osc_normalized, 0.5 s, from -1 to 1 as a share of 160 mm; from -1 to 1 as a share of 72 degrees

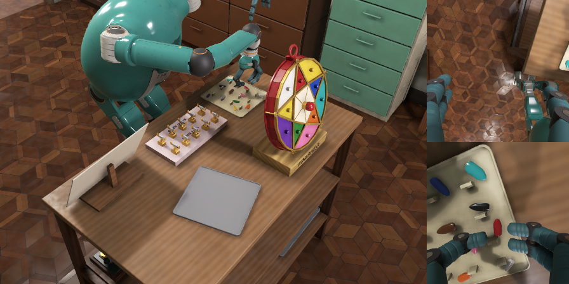R 456 108 27, 0 0 -100, 44 90 0, 25, tips 0 -22 130, 12 20 131, -12 20 131. L 362 379 211, 1 0 -100, 0 -100 0, 126, tips 0 75 145, 12 -74 147, -12 -74 147. Base. Camera 1063 -1255 1090, -35 64 -68, 87 50 2

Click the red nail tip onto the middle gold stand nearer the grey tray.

[-0.004, -0.003, 0.119, 0.000, 0.000, 0.000, 0.36, 0.000, -0.018, 0.000, 0.000, 0.019, -0.003, 0.000, 0.019, -0.003, 0.000, 0.000, 0.000, 0.000, 0.000, 0.000, -1.00, 0.000, 0.000, 0.000, 0.000, 0.000, 0.000, 0.000, 0.000, 0.000, 0.000, 0.000, 0.000]
